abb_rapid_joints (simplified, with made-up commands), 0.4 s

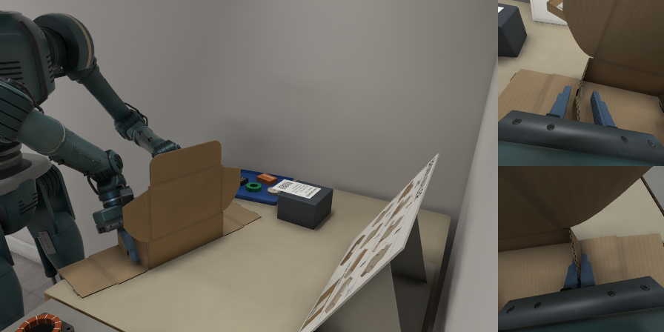R joints 87 19 -128 105 -131 69 -51, 444 -113 871, 42 -19 -89, -41 -91 0, 3. L joints 18 30 -44 100 15 -37 22, 529 87 892, 73 -42 -54, -50 -87 0, 38. Torso joints 489. Base. Camera 896 -818 1408, -25 89 -37, 96 28 3
T_ROB_R: MoveAbsJ [86.9,18.6,-127.7,105.0,-131.3,69.2,-50.5], v10, fine, tool0;
T_ROB_R: g_MoveTo 2.6;
T_ROB_L: MoveAbsJ [18.4,29.7,-44.2,100.1,15.0,-37.3,22.5], v10, fine, tool0;
T_ROB_L: g_MoveTo 38.0;
Set_torso [489.3];
Set_base [0.0,0.0,0.0];

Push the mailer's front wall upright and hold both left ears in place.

T_ROB_R: MoveAbsJ [86.5,18.5,-127.7,104.0,-130.6,68.2,-51.7], v10, fine, tool0;
T_ROB_R: g_MoveTo 4.4;
T_ROB_L: MoveAbsJ [18.5,29.6,-44.3,99.7,15.2,-37.1,22.4], v10, fine, tool0;
T_ROB_L: g_MoveTo 0.0;
Set_base [-0.1,0.1,0.0];
